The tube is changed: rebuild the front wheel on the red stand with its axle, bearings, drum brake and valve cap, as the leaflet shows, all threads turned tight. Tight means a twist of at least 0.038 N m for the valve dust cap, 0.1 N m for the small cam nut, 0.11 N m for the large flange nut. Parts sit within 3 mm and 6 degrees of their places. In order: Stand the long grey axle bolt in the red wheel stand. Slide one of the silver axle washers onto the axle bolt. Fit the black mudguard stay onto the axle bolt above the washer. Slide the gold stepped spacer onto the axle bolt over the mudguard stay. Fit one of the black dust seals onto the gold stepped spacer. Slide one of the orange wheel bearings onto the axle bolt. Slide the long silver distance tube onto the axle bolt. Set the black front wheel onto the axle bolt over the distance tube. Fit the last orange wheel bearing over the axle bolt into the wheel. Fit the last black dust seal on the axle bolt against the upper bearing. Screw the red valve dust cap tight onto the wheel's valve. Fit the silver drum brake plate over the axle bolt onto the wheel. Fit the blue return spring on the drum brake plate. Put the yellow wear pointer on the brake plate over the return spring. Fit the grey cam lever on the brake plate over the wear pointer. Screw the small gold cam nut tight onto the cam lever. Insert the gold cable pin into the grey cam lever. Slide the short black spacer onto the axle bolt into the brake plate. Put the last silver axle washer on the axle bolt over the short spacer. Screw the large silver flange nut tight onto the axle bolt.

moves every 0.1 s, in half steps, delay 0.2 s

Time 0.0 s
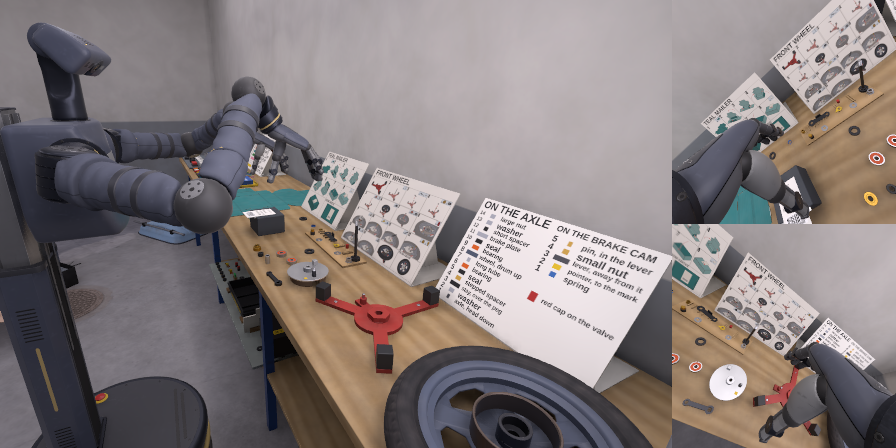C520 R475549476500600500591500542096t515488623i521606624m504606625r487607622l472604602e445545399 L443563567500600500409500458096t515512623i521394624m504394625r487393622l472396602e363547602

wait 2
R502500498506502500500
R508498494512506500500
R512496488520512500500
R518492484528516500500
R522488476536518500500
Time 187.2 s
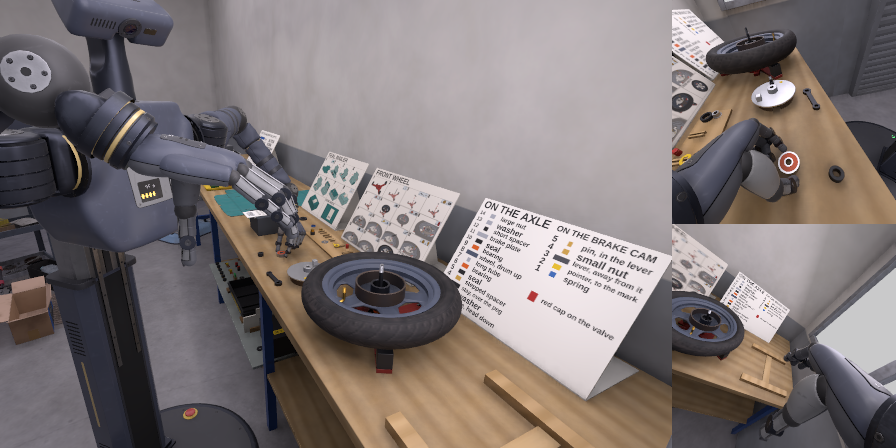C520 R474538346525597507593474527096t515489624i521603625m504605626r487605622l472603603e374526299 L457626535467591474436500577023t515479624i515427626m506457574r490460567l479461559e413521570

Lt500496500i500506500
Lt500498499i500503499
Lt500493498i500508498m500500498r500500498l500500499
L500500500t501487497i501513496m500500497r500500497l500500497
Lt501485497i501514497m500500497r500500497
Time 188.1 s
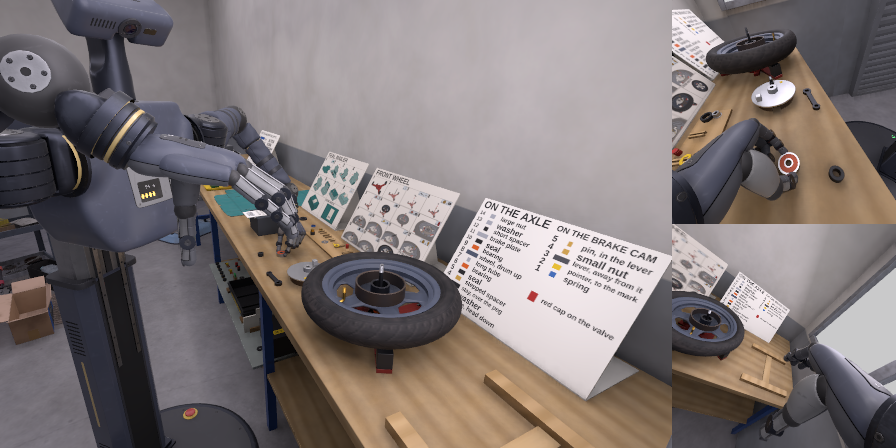C520 R474538346525597507593474527096t515489624i521603625m504605626r487605622l472603603e374526299 L457626535467591474436500577016t515476624i515432626m506456570r490460562l479460556e413521570

L500498500
L500484500m500500497r500499497l500500498
L502470496
L510464484m500500497l500499498
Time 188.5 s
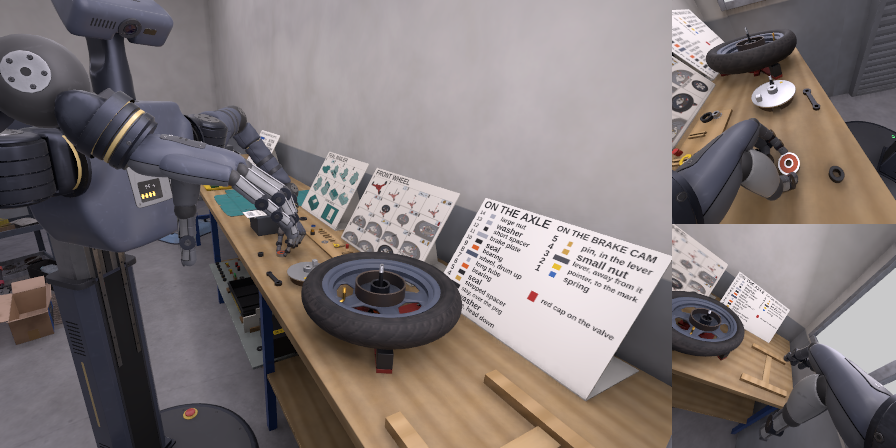C520 R474538346525597507593474527096t515489624i521603625m504605626r487605622l472603603e374526299 L457625535468591474437500577016t515476624i515433625m506456566r490460559l479460553e412520570

L524464470m500499498r500499499
L544460450
L560456432
L568452422t501485496m500499499r499499499l500499499
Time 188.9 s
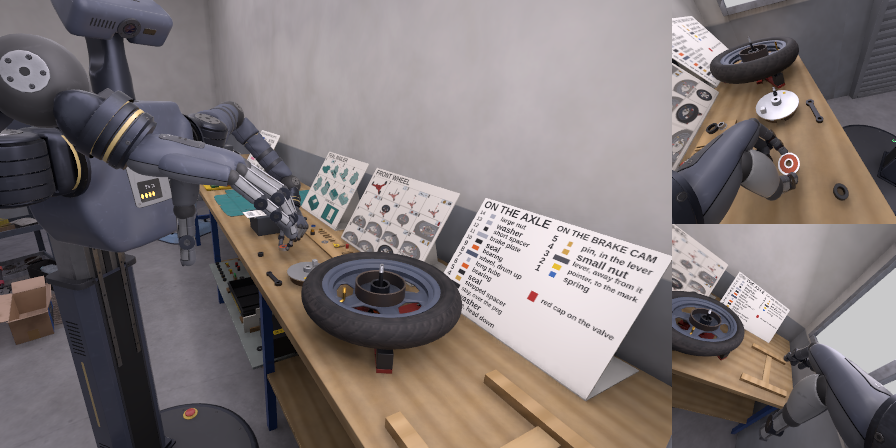C520 R474538346525597507593474527096t515489624i521603625m504605626r487605622l472603603e374526299 L463617528468591474436500577017t515476624i515433625m506456563r490458557l478459551e412517570

L570448416
L572446414
L572446414498500500500
L572446416
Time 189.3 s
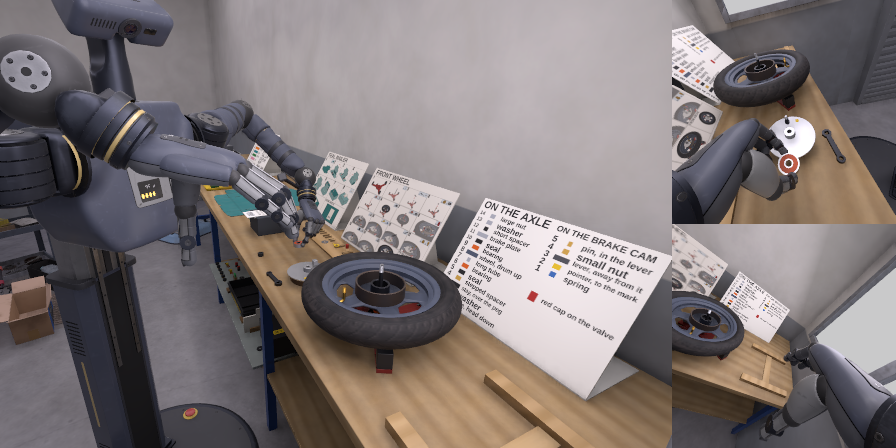C520 R474538346525597507593474527096t515489624i521603625m504605626r487605622l472603603e374526299 L478606511467591474437499577017t514476624i515433625m506455562r490458556l478458551e422517570

L572448416
L572448416
L572446414
L574448414
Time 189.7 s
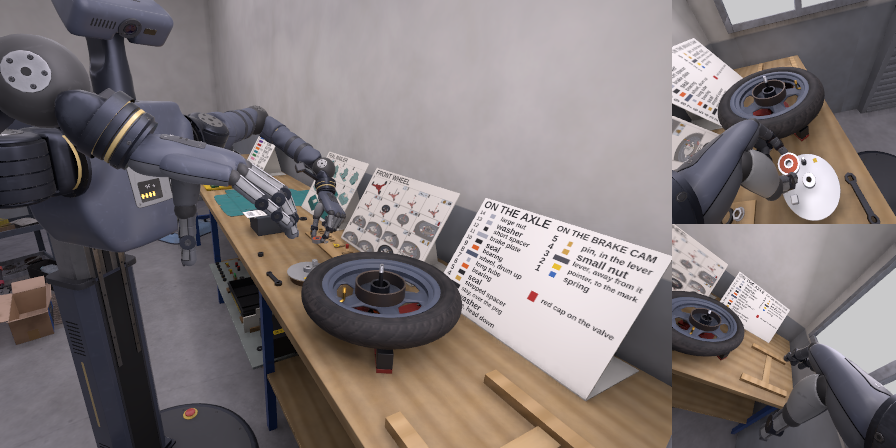C520 R474538346525597507593474527096t515489624i521603625m504605626r487605622l472603603e374526299 L494594492467591474437500578017t514476624i515433625m506455562r490458556l478458551e437523568

L574454414
L576462412
L578472410e598530442
L578484408e596526432
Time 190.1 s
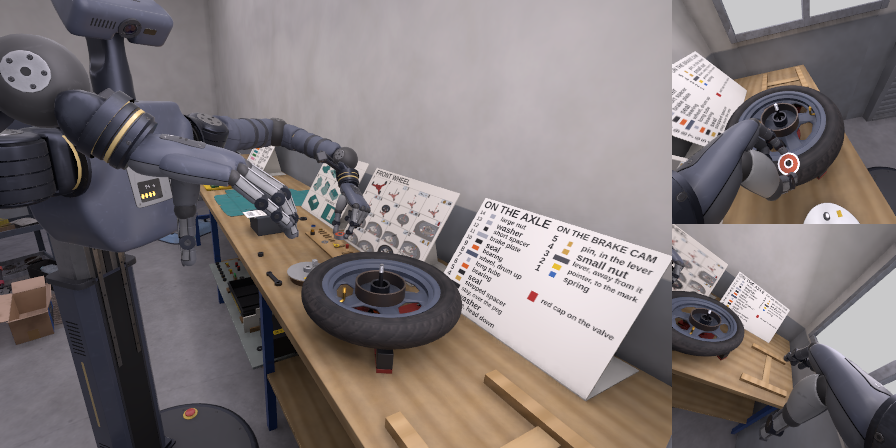C520 R474538346525597507593474527096t515489624i521603625m504605626r487605622l472603603e374526299 L513583470467590473437500578017t514476624i515433625m506455562r490458556l478458551e456532560

L578494408e590528424
L570508416e578524424
L562512426
L546512446
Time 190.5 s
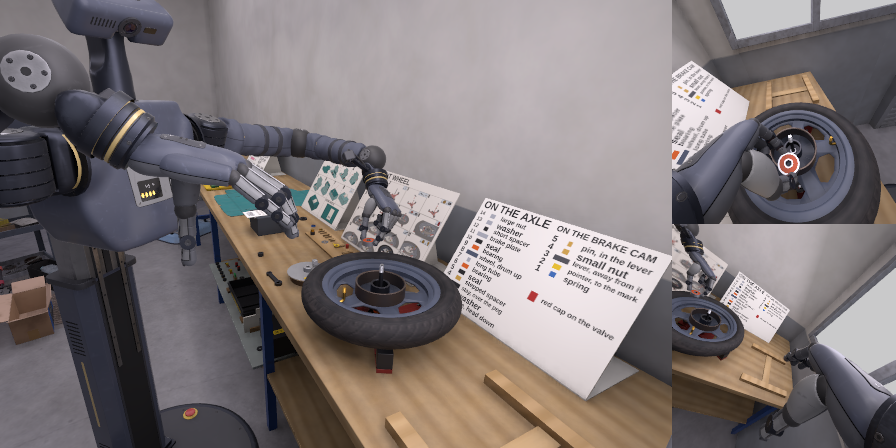C520 R474538346525597507593474527096t515489624i521603625m504605626r487605622l472603603e374525299 L529583451467590473437500578017t514476624i515433625m506455562r490458556l478458551e476538544

L530510466
L514506486
hold
hold
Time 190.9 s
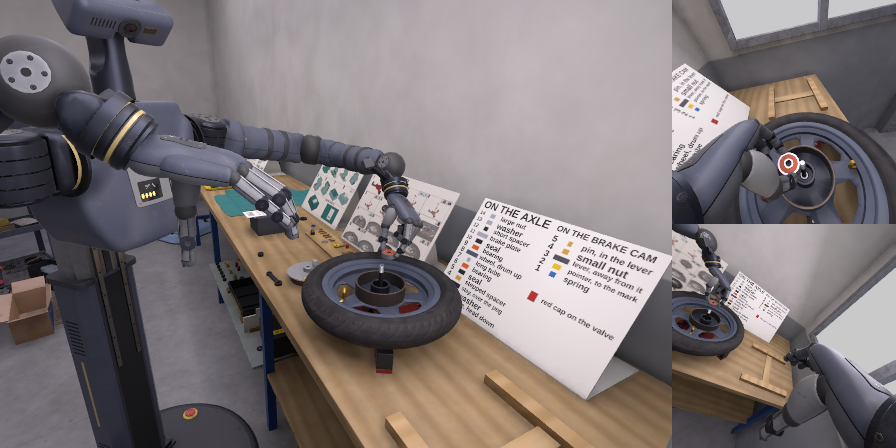C520 R474538346525597507593474527096t515489624i521603625m504605626r487605622l472603603e374525299 L535584444467591473437500577017t514476624i515433625m506455562r490458556l478458551e483540535

hold
L486506490
L474508482
L478508484
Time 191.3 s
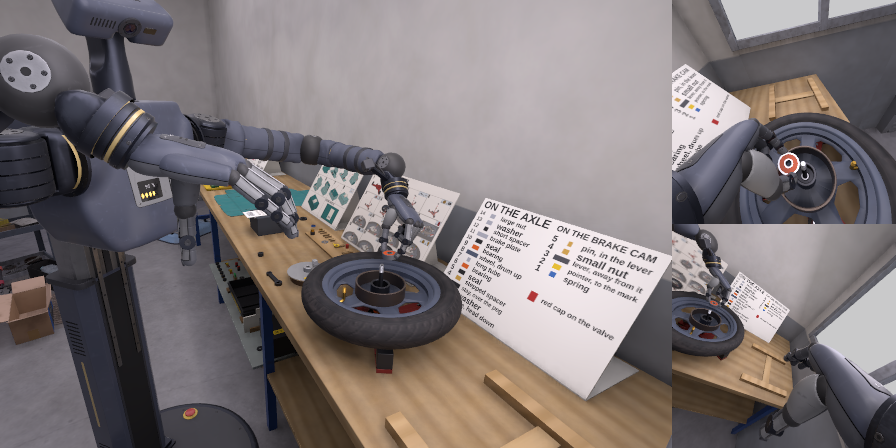C520 R474538346525597507593474527096t515489624i521603625m504605626r487605622l472603603e374525299 L534585444467591473437500577017t514476624i515433625m506455562r490458556l478458551e483540536

L486506490
L492508494
L498510498
L500510500
